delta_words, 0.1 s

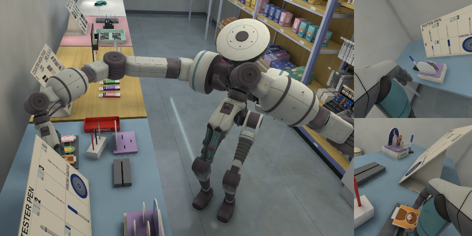R -431 848 926, 23 97 8, 30 0 -95, 31, tips 21 24 153, 21 95 154, 9 55 79. L 176 598 759, 0 100 0, 50 0 87, 119, tips 22 14 152, 30 -130 154, 6 -130 154. Base. Camera 887, 4 55 84, 100 -8 0

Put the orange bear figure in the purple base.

R left 9 up 8 near 3 tipnear 3 cw 1 tipleft 9 close 14t501511498i501490499m500502500 L right 0 B500500500
